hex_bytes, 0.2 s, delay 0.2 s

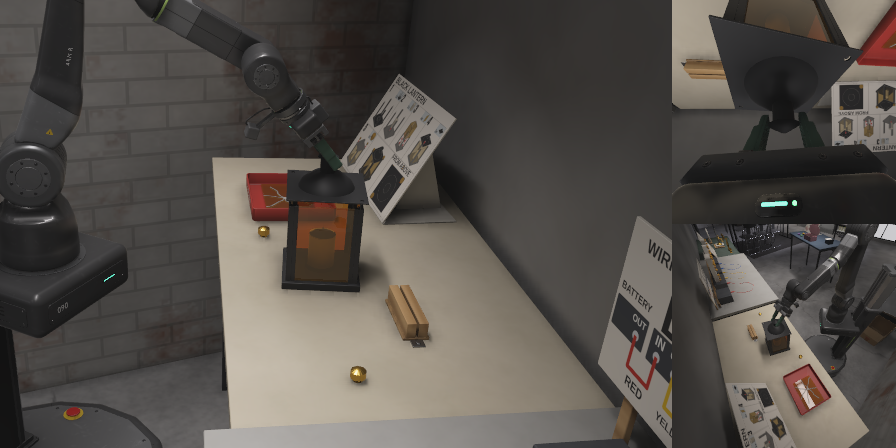R 26 487 1364, 58 78 22, -34 -1 94, 41. Base. Camera 738, 3 42 91, 100 -8 0

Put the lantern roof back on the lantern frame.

7F88007FC800800800B7A800800800
